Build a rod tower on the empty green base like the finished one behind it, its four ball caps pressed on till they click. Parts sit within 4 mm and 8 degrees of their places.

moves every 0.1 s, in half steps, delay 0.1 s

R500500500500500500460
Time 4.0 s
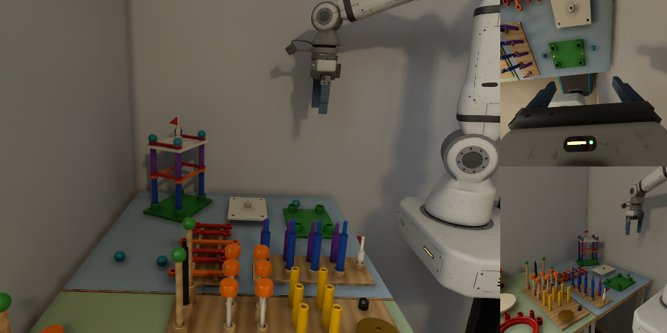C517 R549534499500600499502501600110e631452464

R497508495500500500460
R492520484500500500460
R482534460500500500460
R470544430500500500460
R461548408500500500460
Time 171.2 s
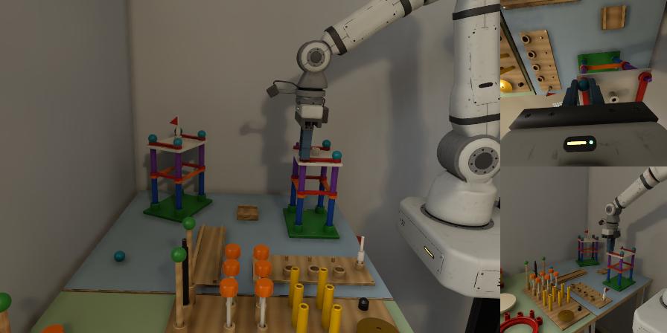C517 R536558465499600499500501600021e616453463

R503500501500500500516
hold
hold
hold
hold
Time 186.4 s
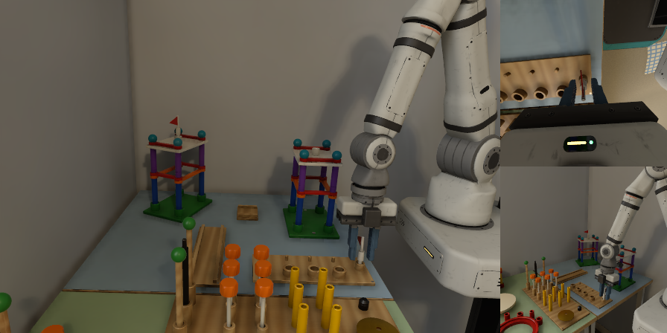C517 R564602424501600491600499500029e599460446

R500498500500500500472
hold
R499500498
hold
hold
hold
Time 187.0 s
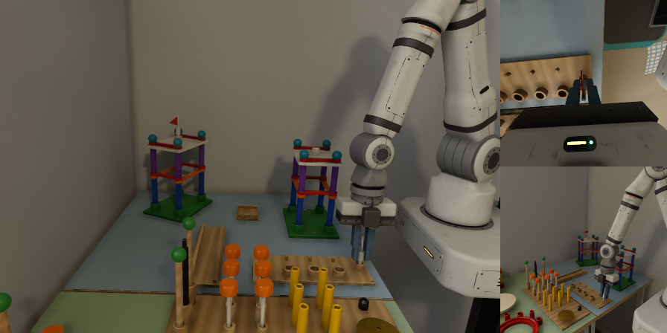C517 R564602424501600491600499500012e599460446

hold
hold
R500486500
R500470500
R501448502
R501432502
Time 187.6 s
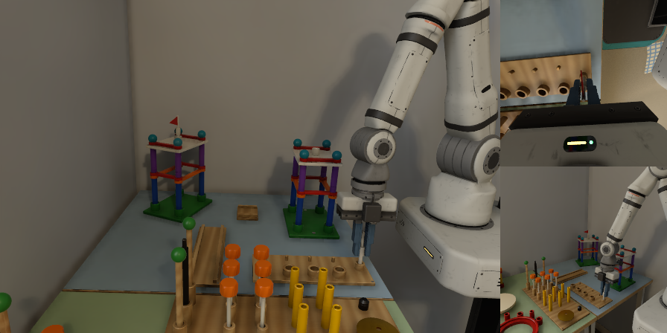C517 R564598424501600491600499500011e601458447

R496408515
R489392532
R483386551503500501500
R480392562
R476400572504500500500
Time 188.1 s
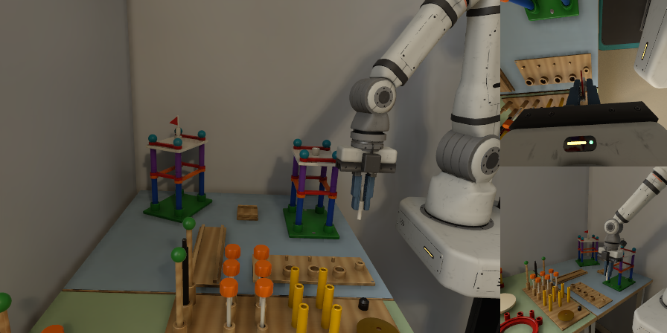C517 R562573431500600492600500500011e623452458

R472408583506500499500
R470418591
R468424597506500499500
R466434602506500499500
R464444607506502499500
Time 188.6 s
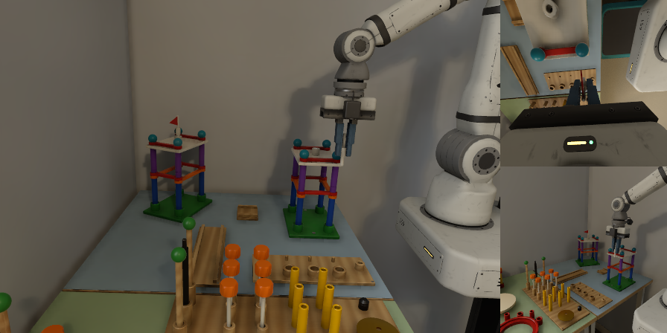C517 R555550453500600495600500500011e637452463

R463460610506502499500
R465476605506500499500
R472504583
R479524557504500500500
R488530530503500501500
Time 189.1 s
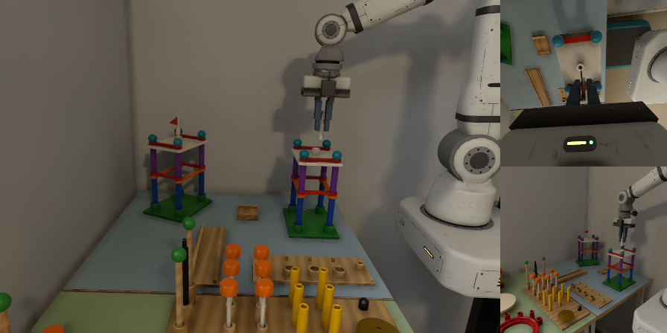C517 R547544477501600498600499499011e632451463

R495522512
hold
hold
R500500500
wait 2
R500502500
R500506500500498500500
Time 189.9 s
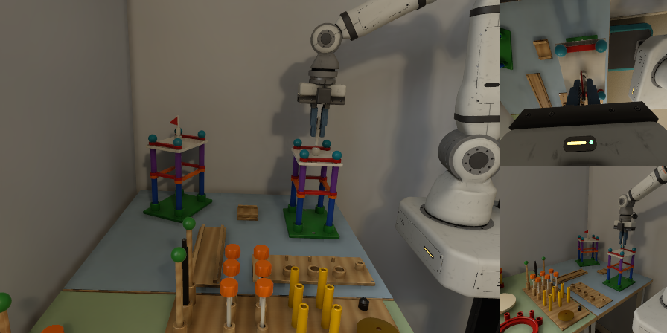C517 R546548480500600499600500499011e628452464

R500510500
R500510500
R502510499
R502510499
R500510500
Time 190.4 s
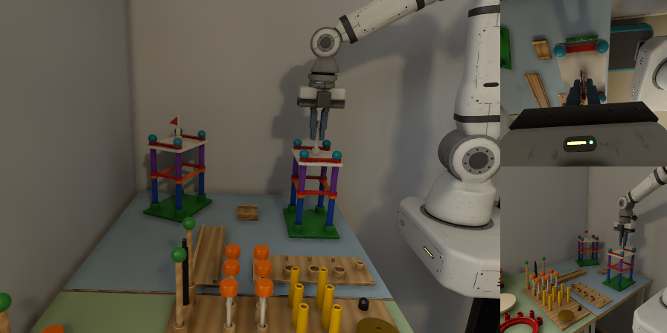C517 R546550480500600499600500500011e628452464

R500510500
R500510500
R500510500
R500510500
R500510500
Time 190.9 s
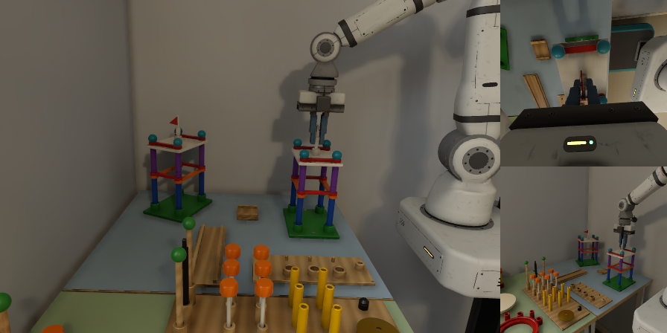C517 R546553480500600499600500500011e626452464

R500508500
R500506500
hold
hold
R500500500500500500517
hold
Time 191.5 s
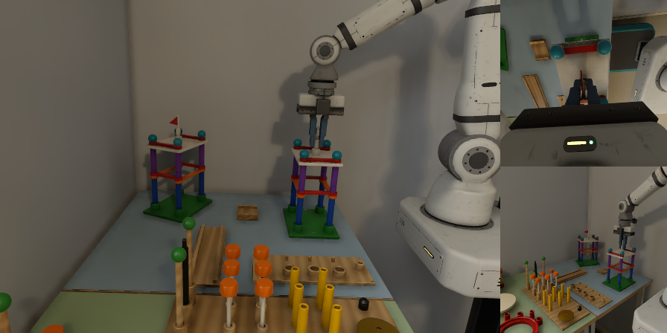C517 R546554480500600499600500500011e625452464

hold
hold
hold
hold
hold
